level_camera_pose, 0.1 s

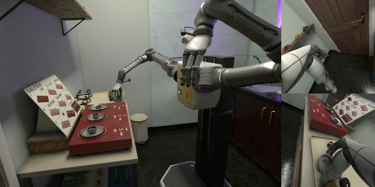R -229 496 1520, 0 100 0, -48 0 -88, 67, tips 12 9 134, 26 92 136, 7 92 136, -11 43 71. L 170 127 591, 0 100 0, 53 0 85, 104, tips 9 10 133, 25 -112 135, 6 -113 135, -11 -113 131. Base. Camera 535, -1 28 96, 100 4 0
R443624630500600500452500412067t500500500i500500500m500500500r500500500 L543532398500600500553500585104t500500500i500500500m500500500r500500500 B500500500

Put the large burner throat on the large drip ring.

R443625630500600500452500412067i500499500
